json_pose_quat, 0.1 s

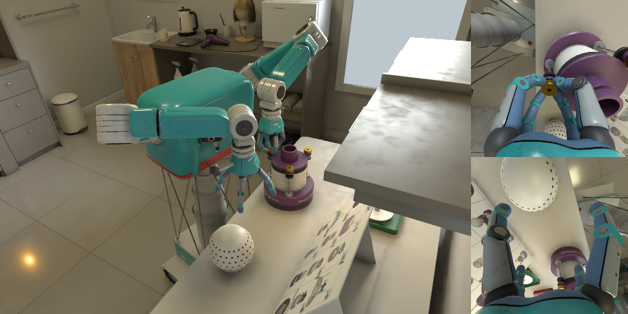R 463 -225 204, 0 0 -100, -54 84 0, 126, tips 0 -76 121, 77 0 120, 0 76 121, -76 0 121. L 352 25 173, 0 -2 -100, 48 88 -1, 19, tips 0 16 123, 17 0 123, 0 -16 123, -16 0 123. Base. Camera 961 -734 783, -60 58 -55, 72 69 -6
{"right": {"position": [0.463, -0.225, 0.204], "rotation": [0.001, 0.281, -0.960, -0.001], "gripper": 0.126, "thumb": [0.000, -0.076, 0.121], "index": [0.077, 0.000, 0.120], "middle": [0.000, 0.076, 0.121], "ring": [-0.076, 0.000, 0.121]}, "left": {"position": [0.352, 0.025, 0.173], "rotation": [0.002, 0.245, 0.969, -0.007], "gripper": 0.019, "thumb": [0.000, 0.016, 0.123], "index": [0.017, 0.000, 0.123], "middle": [0.000, -0.016, 0.123], "ring": [-0.016, 0.000, 0.123]}, "base": [0.000, 0.000, 0.000]}

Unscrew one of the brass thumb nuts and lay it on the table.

{"right": {"gripper": 0.116, "thumb": [0.000, -0.065, 0.123], "index": [0.068, 0.000, 0.123], "middle": [0.000, 0.066, 0.123], "ring": [-0.064, 0.000, 0.123]}, "left": {"position": [0.352, 0.024, 0.174], "rotation": [0.005, 0.335, 0.942, -0.009], "gripper": 0.020, "thumb": [0.000, 0.018, 0.123], "index": [0.018, 0.000, 0.123], "middle": [0.000, -0.018, 0.123], "ring": [-0.018, 0.000, 0.123]}, "base": [0.000, 0.000, 0.001]}
